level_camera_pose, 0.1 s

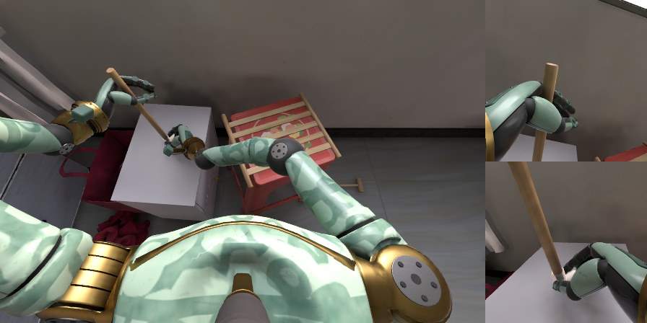R -235 536 312, -82 57 7, 8 0 100, 4, tips 13 27 104, 13 52 105, 5 36 56. L -213 343 326, 82 43 38, 35 16 -92, 6, tips 13 -30 105, 18 -48 105, 3 -48 105. Head 0 66. Camera 965, 0 92 40, 100 0 0
R441634328418557507508500600004t500500500i500500500m500500500 L447586332582543538535516408006t500500500i500500500m500500500 E500500

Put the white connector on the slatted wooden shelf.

R441634328418557507508500600000t506536478i508463475m500500498 L447586332582543538535516408009t500504500i500496500m500495500
